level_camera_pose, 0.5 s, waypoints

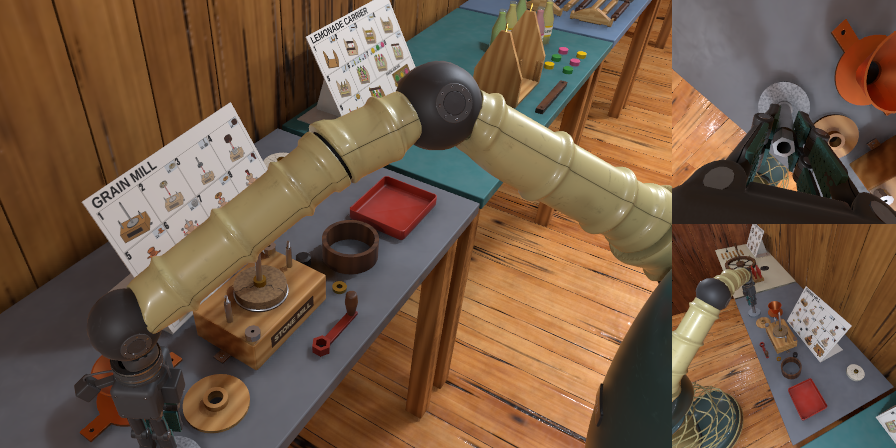R -254 789 488, 0 100 0, 7 0 100, 21. Base. Camera 903, 0 63 77, 100 0 0
R437697372500600500507500600021 B500500500

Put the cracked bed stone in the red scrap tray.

R437697372500600500508500600040
